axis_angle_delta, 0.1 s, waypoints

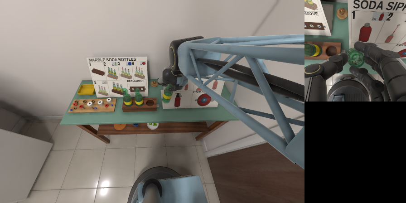R 95 659 266, 7 45 -89, 99 -10 3, 30, tips 0 -26 175, 30 6 178, 0 27 179, -30 -3 175. Base. Head 83 55. Camera -52 275 674, 7 56 -82, 99 -12 0

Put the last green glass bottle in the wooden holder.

position: -3.9 1.1 -1.1; rotation: 0.21 -0.13 -0.97 0.6; gripper: 1.6; thumb: 0.0 1.0 -0.4; index: 0.0 -0.2 -0.1; middle: 0.0 -1.6 -0.5; ring: 0.0 0.1 0.0
base: 0.0 0.0 0.0
head: -0.1 0.0
